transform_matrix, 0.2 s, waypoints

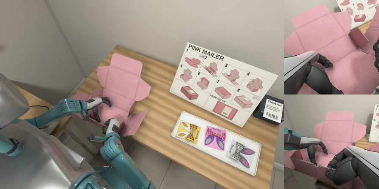R 332 1 66, -3 67 -74, 100 2 -3, 0, tips 17 41 121, 21 52 123, 5 54 124. L 413 80 18, 5 -31 -95, -100 -2 -5, 91, tips 17 9 124, 21 -93 127, 5 -102 125. Base. Camera 141 -369 873, 46 31 -83, 49 -87 -6
right matrix: 0.006 1.000 -0.030 0.332 0.742 0.016 0.670 0.001 0.670 -0.027 -0.742 0.066; gripper: 0.000; thumb: 0.017 0.041 0.121; index: 0.021 0.052 0.123; middle: 0.005 0.054 0.124
left matrix: -0.001 -0.999 0.053 0.413 -0.952 -0.015 -0.306 0.080 0.306 -0.051 -0.951 0.018; gripper: 0.091; thumb: 0.017 0.009 0.124; index: 0.021 -0.093 0.127; middle: 0.005 -0.102 0.125
base: 0.000 0.000 0.000

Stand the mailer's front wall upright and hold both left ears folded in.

right matrix: 0.007 0.999 -0.034 0.333 0.742 0.018 0.670 0.002 0.670 -0.030 -0.742 0.065; thumb: 0.020 0.066 0.108; index: 0.020 0.035 0.115; middle: 0.005 0.047 0.120
left matrix: 0.003 -0.998 0.056 0.413 -0.953 -0.020 -0.303 0.080 0.304 -0.053 -0.951 0.005; gripper: 0.077; thumb: 0.015 0.000 0.126; index: 0.021 -0.095 0.127; middle: 0.004 -0.099 0.126
